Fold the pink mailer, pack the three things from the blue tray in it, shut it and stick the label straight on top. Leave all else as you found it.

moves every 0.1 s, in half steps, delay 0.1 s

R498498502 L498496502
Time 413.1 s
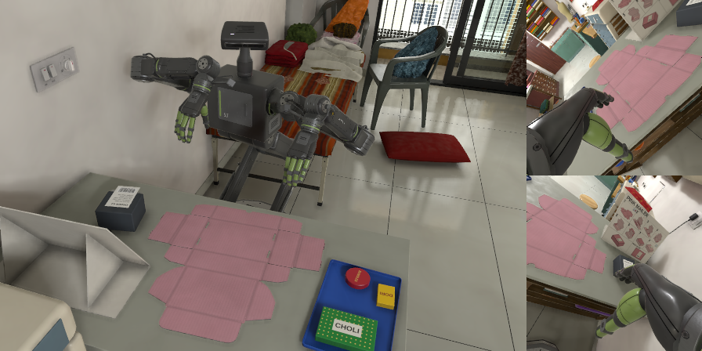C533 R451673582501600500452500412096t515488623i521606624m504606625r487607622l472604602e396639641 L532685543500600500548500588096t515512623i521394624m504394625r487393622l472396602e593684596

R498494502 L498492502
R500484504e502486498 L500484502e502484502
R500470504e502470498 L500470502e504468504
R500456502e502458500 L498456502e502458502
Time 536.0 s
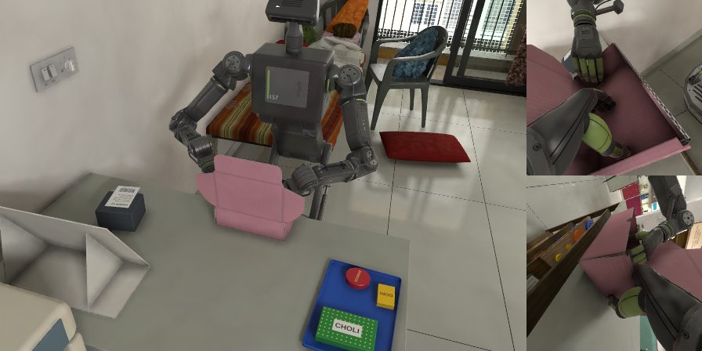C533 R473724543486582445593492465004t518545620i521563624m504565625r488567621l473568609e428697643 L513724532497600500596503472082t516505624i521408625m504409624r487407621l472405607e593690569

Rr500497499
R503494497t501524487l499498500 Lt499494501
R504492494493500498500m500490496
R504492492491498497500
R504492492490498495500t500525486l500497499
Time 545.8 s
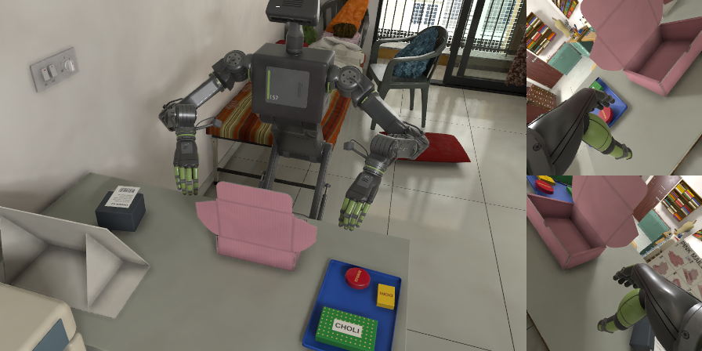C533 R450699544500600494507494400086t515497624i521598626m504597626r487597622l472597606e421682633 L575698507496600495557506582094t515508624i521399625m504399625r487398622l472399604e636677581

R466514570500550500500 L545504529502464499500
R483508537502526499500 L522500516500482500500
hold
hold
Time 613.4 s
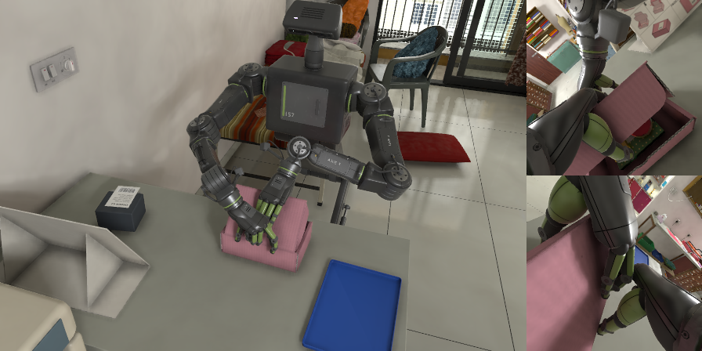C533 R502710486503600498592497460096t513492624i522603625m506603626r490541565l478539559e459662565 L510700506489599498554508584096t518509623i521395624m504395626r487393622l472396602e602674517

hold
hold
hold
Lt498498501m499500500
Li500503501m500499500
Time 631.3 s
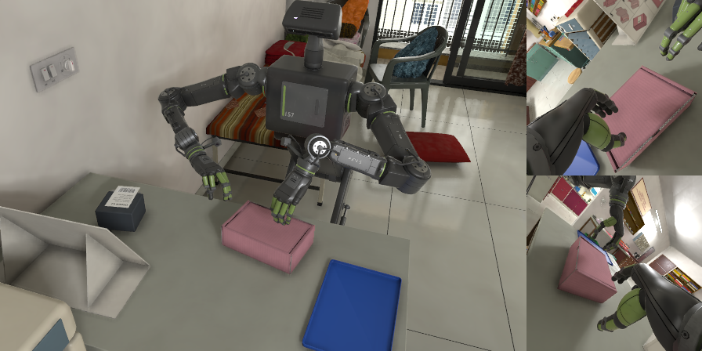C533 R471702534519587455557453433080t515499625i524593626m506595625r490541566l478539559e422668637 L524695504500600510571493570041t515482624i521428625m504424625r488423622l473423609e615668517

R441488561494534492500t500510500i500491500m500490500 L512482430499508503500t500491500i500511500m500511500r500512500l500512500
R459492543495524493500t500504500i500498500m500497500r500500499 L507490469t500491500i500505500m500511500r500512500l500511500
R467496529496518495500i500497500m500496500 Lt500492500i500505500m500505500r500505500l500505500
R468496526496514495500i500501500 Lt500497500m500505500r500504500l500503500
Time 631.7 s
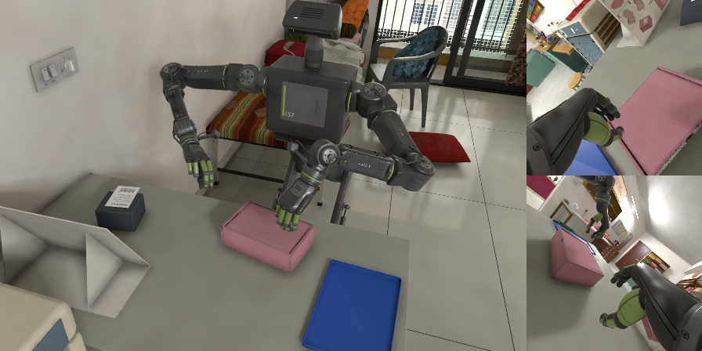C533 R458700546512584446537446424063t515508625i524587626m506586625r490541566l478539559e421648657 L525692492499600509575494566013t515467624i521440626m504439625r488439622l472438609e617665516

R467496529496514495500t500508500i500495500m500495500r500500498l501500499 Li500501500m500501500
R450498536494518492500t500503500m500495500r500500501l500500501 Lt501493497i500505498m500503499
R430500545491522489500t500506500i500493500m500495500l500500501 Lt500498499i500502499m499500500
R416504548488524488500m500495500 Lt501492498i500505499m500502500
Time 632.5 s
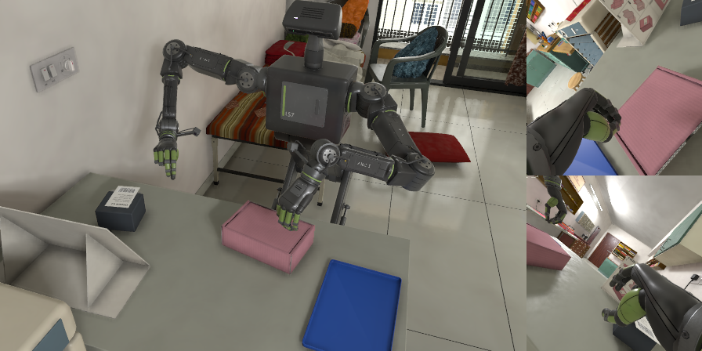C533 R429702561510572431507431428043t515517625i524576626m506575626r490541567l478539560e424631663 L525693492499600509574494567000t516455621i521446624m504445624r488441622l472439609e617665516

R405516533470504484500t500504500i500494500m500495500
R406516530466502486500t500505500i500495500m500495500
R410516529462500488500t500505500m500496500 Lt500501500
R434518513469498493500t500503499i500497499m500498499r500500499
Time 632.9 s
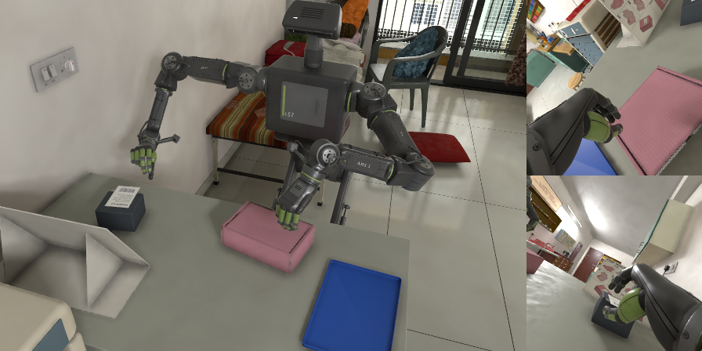C533 R405705568517549414495414450030t515523625i524568626m506568626r490541567l478539560e422647660 L525693492499600509574494567008t515465625i521442625m504442626r488441622l472439609e617665516

R459520491478500500500t500510498i500495499m500495499r500500498l500500498
R475518476484502502500t500502500i500499500m500499500r499500500l501500500
R478518474486502502500i500501500m500501500
R486512482r500500501l500500501
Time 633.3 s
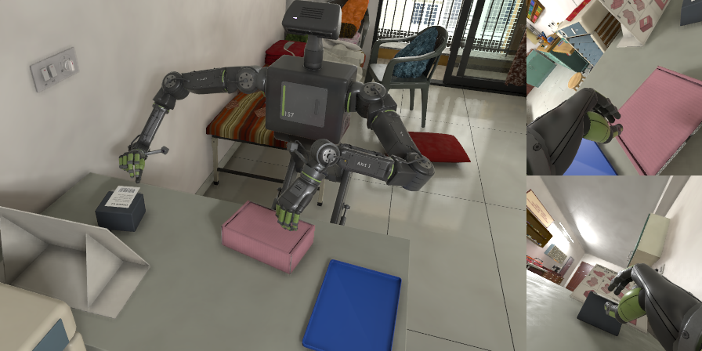C533 R398710565517538409495408461022t515528624i524565625m506566625r490540566l479539559e423660656 L525693492499600509574494567008t515465625i521442625m504442626r488441622l472439609e617665516

R495502493m500501500
L503498501
hold
R503498501
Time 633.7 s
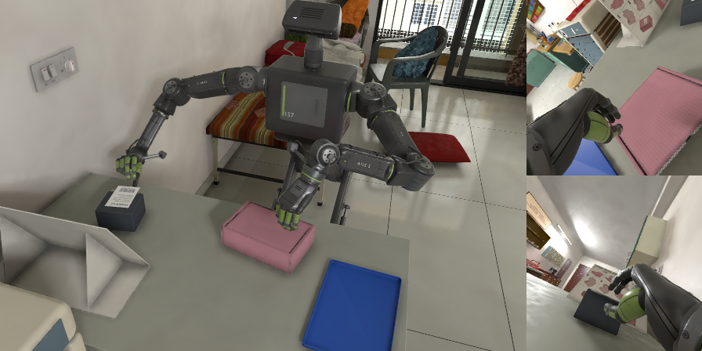C533 R397711563517536408495407463025t515527625i524567625m506567625r490540566l478539560e423665653 L525693492499600509574494567008t515465625i521442625m504442626r488441622l472439609e617665516

hold
hold
L504498500
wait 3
R499498487t500500499m500499500
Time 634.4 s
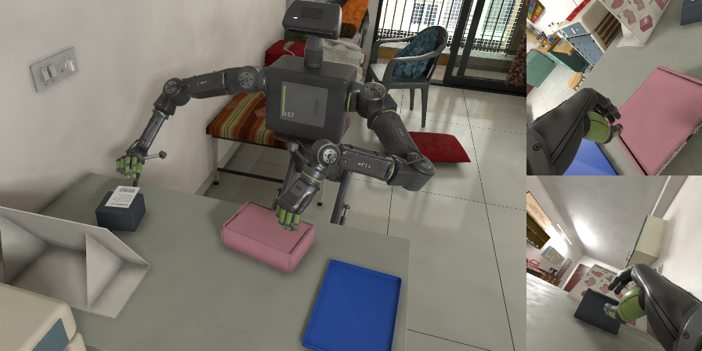C533 R397711563516536408495407463025t515527625i524567625m506567625r490540566l478539560e423665653 L526693492499600509574494567008t515465625i521442625m504442626r488441622l472439609e617665516

R497498473498498501500t500502499i500501500m500501500
R498496468t500507499i500499500m500498500r500500499l501500499
R496496469t500502500i500498500r500499500l501500500
R496496469501500502500t500504499m500497499r500500499l500500499
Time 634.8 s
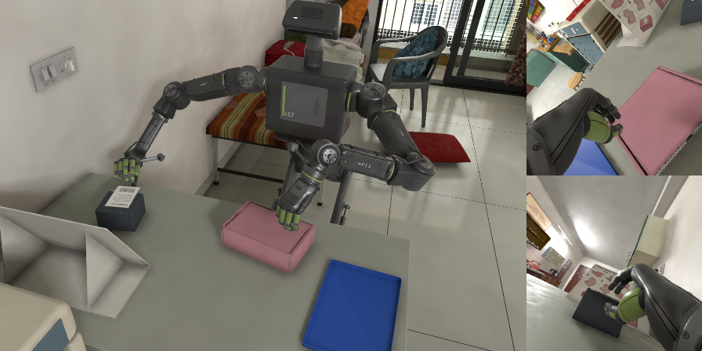C533 R396711558517535408495407463023t515529624i524567625m506567625r490540566l479539560e424668650 L526693492499600509574494567008t515465625i521442625m504442626r488441622l472439609e617665516

R497498471t500498500m500499500r500500501l500500501
R498498484t500505499i500498499m500498499r500500499l500500499
Rt501511497i499495498m500495498r500500497l500500497
Rt501517495i499493498m500492497l501500497
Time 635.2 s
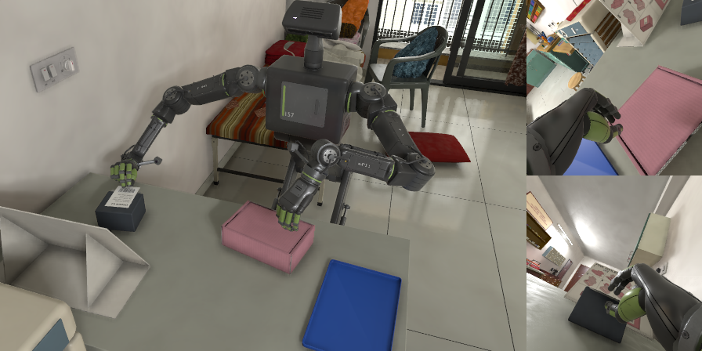C533 R395711553517536408496407463018t515531623i524565625m506565625r490540566l479539559e424671646 L526693492499600509574494567008t515465625i521442625m504442626r488441622l472439609e617665516

Rt499496502i500499502m500499502r500500501l500500501
Rt499491503i501505502m500504502
R503496501t500499501i500501500m500499500r500500501l500500501
Rt500496501i501500500m500501500r500500501l500500501
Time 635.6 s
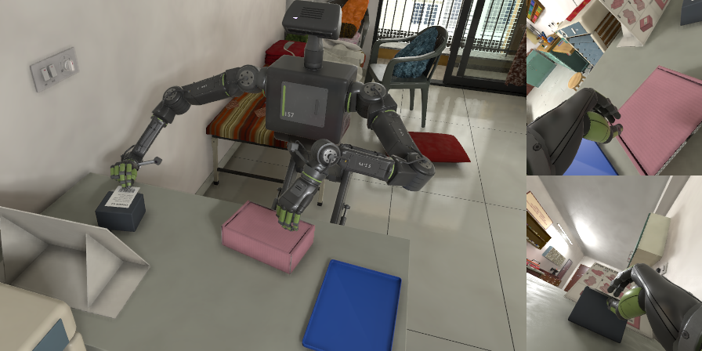C533 R395711553517536408496407463013t515535623i524563625m506562625r490540565l479539559e424671646 L526693492499600509574494567008t515465625i521442625m504442626r488441622l472439609e617665516

Ri500499500m500500501
Rt500497502i500497501m500499502
Rt500504500i499500500m500499500
Rt500501500i500498500m500498500
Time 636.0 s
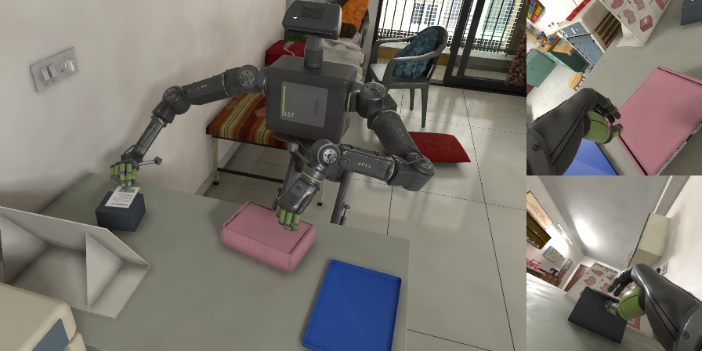C533 R395711553517536408496407463013t515533624i524561625m506561626r490540566l478539559e424671646 L526693492499600509574494567008t515465625i521442625m504442626r488441622l472439609e617665516

hold
Rt500501500i500496500m500497500
Rt500505499i500499499m500498499
Rt500502500i500498500m500498500
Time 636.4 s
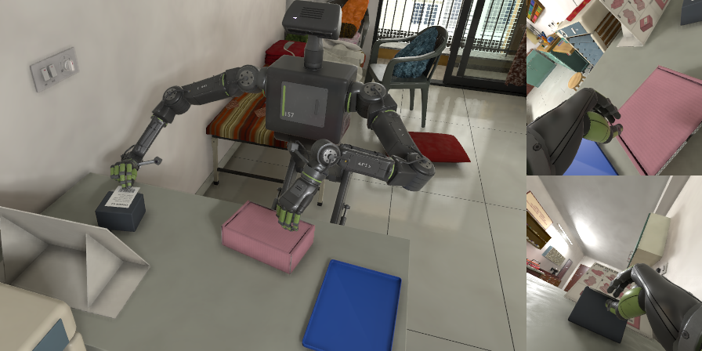C533 R395711553517536408496407463008t515535624i523559625m506558625r490540566l478539559e424671646 L526693492499600509574494567008t515465625i521442625m504442626r488441622l472439609e617665516

Rt500506498i500497499m500497499r500500499l500500499
Rt500499501i500499501m500499501r499500500l501500500
Rt501505498i500499499m500497498r500500499l501500499
Rt501511496i499496498m500494497r500500497l500500498
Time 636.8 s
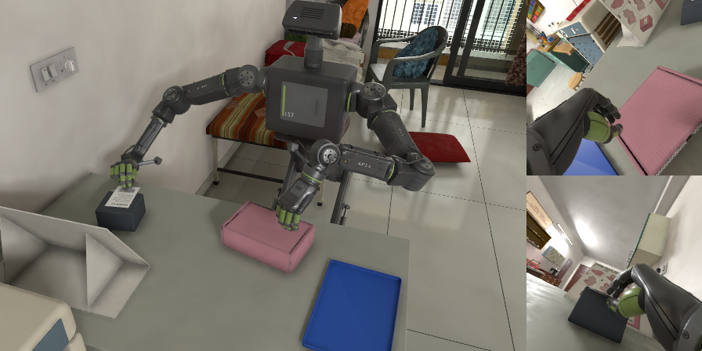C533 R395711553517536408496407463002t515539623i523556625m506557625r490540566l479539559e424671646 L526693492499600509574494567008t515465625i521442625m504442626r488441622l472439609e617665516

Rt502518492i498492496m499491495l500500497
Rt502515494i499494498r500500497
Rm499491496r500500497l501501498
Ri499494498l501501498
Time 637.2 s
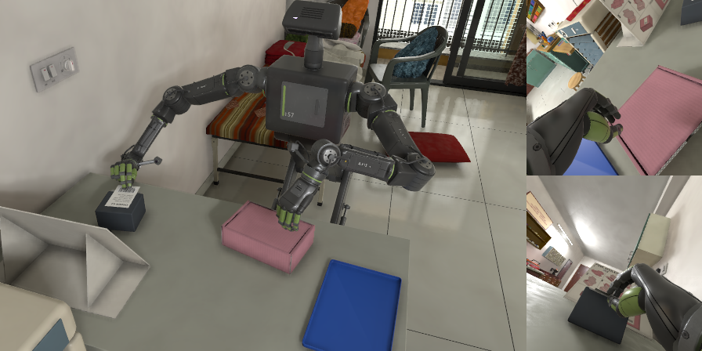C533 R395711553517536408496407463000t515543622i523555624m506556624r490540562l479539556e424671646 L526693492499600509574494567008t515465625i521442625m504442626r488441622l472439609e617665516

Rm500490496r500500497l501501498
Rl500500498
Rt501513495r500501497l500500498
Ri499494498l500500498
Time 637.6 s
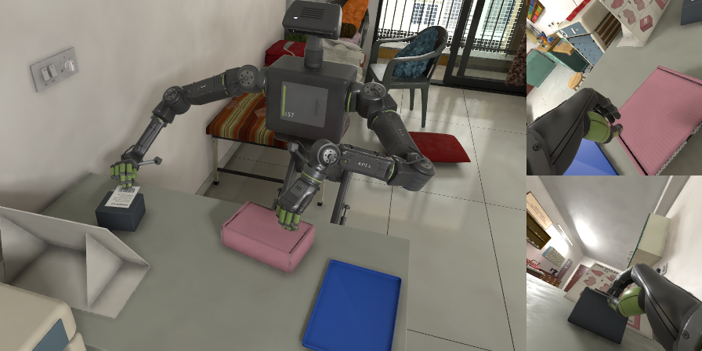C533 R395711553517536408496407463000t516543622i523555624m506556625r490540559l479540554e424671646 L526693492499600509574494567008t515465625i521442625m504442626r488441622l472439609e617665516

R503498503l500501498
R504494514r499501499
R505486528
R506476541t502515494i499493497m499489495r500501499l500501499
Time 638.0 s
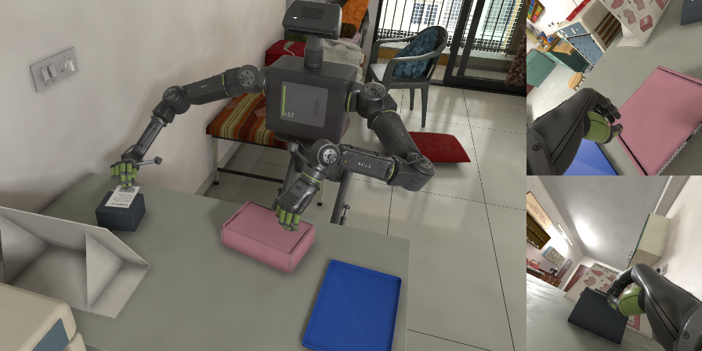C533 R395711553517536408496407463000t515543623i523554624m507555625r490541557l478541551e423669648 L526693492499600509574494567008t515465625i521442625m504442626r488441622l472439609e617665516

R507462549498500501500t503516493m499491495r500501499
R514450544494500500500
R523444534494502500500
R552454511496506502500
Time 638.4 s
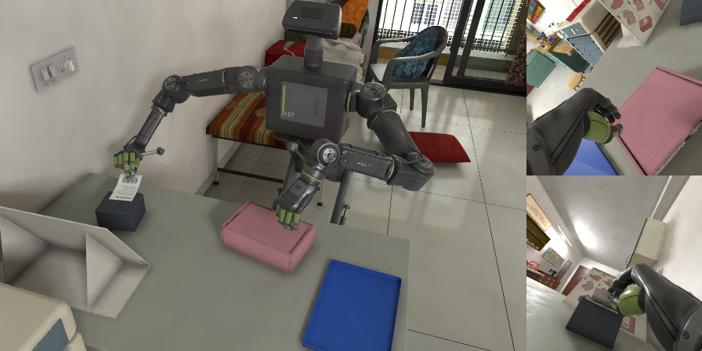C533 R396704562517534408496407465000t515544622i523554624m506554624r490542556l478542551e423661655 L525692492499600509575494566008t515465625i521442625m504442626r488441622l472439609e617665516

R583470485496510502500
R596482471497512499500t502515493i498492497m499493497r500501500
R596488466497512499500
R598492465498512501500
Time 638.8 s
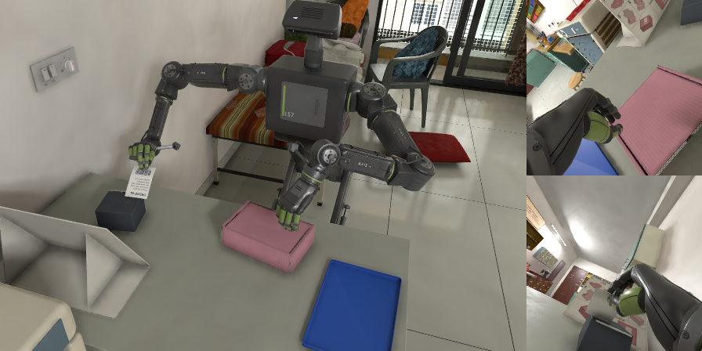C533 R411697560510532406494406467000t515544622i523554624m506554624r490542556l478542551e422650659 L526693492499600509574494567008t515465625i521442625m504442626r488441622l472439609e617665516

R596492466498512501500
R598490465498512501500
R598490464498512501500
R596492464499512503500
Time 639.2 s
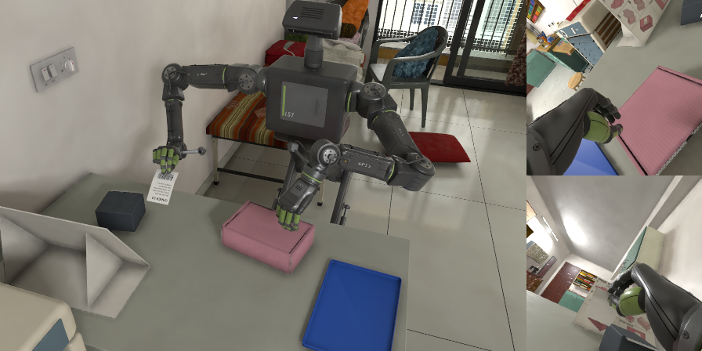C533 R432695552501531405491405469000t515544622i522554624m506554624r490543556l478542551e422654659 L526693492499600509574494567008t515465625i521442625m504442626r488441622l472439609e617665516

R596492466499512503500
R596492466498512501500e514576472
R598492464498512501500
R596492464499512503500
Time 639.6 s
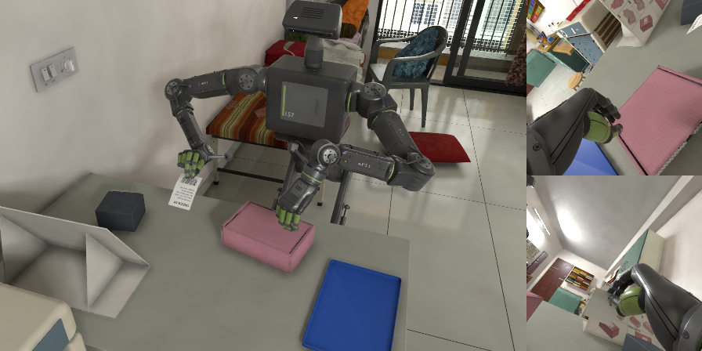C533 R453694544491529405489405472000t515544622i522554624m506554624r490543556l478542551e425669654 L526693492499600509574494567008t515465625i521442625m504442626r488441622l472439609e617665516

R596492466501512502500
R596492464498510501500
R598492464498510501500
R594494461499510503500e572586433
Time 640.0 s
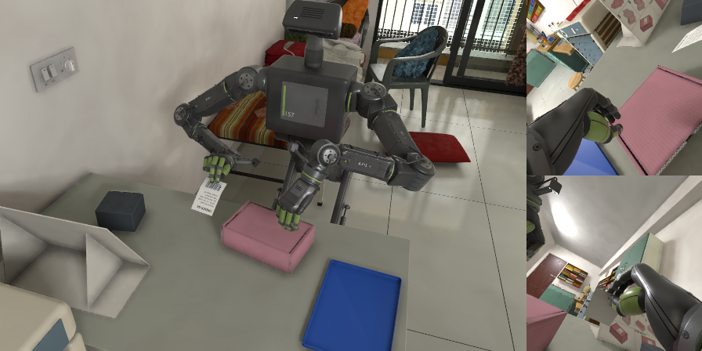C533 R476692535481528406486404474000t515544622i522554624m506554624r490543556l478542551e439696641 L526693492499600509574494567008t515465625i521442625m504442626r488441622l472439609e617665516

R593498459497506503500e573572431
R591500458496502502500e576560433
R588502457496502502500e577550435
R589502454494500502500e577538435
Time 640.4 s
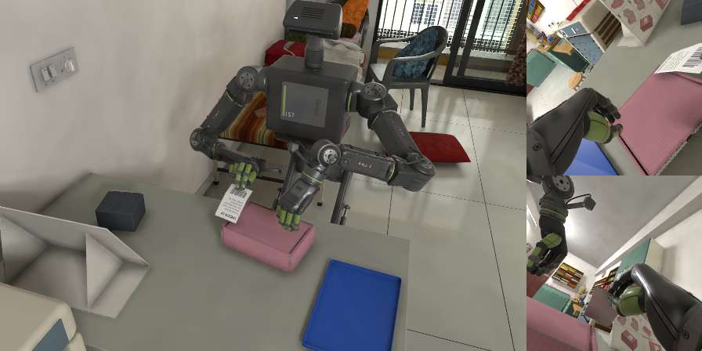C533 R494692527477526406486404476000t515544622i522554624m506554624r490543556l478542551e452708630 L526693492499600509574494567008t515465625i521442625m504442626r488441622l472439609e617665516

R585506456494500502500e572528439 L495498504
R560520473495500504500e550516464 L469504515
R533536491e525510487 L441510529
R513538505498498501500t501514494 L425512538e437502489
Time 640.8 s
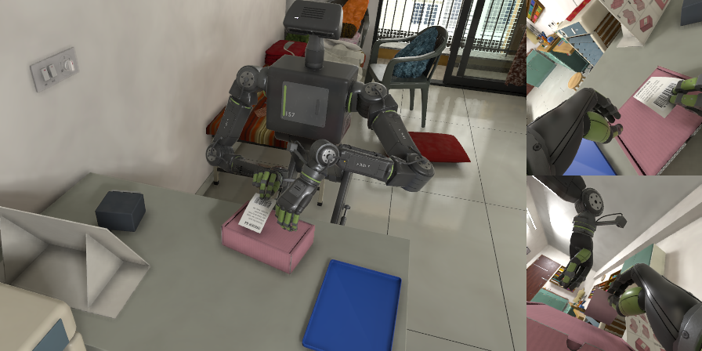C533 R512695517475522406489402481000t515544622i522554624m506554624r490543556l478542551e468715617 L522694494499600509574494567008t515465625i521442625m504442626r488441622l472439609e611666515

R506534515 L425514538497502499500e439504493
R507530517 L433522537
R509528516 L443534535
R506516510 L468522522
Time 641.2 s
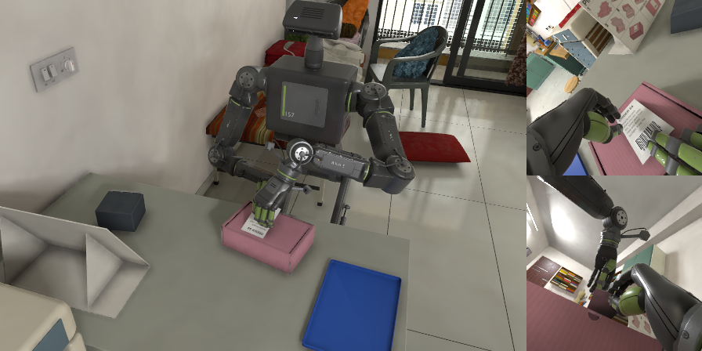C533 R514703520476521405489402481000t514544622i522554624m506554624r490543556l478542551e469716619 L506699502500600509575494566008t515465625i521442625m504442626r488441622l472439609e598669515

R502504506 L490506508
hold
hold
hold
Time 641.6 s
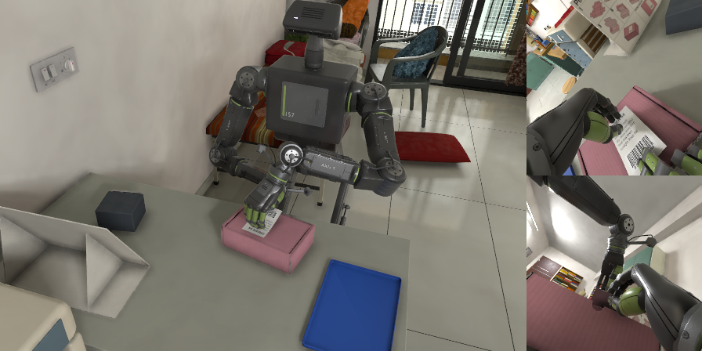C533 R514705521476521405489402481000t514544622i522554624m506554624r490543556l478542551e469716620 L503701503500600508575495566008t515465625i521442625m504442626r488441622l472439609e597669515

hold
L499496503
R499498503
hold
R499498503
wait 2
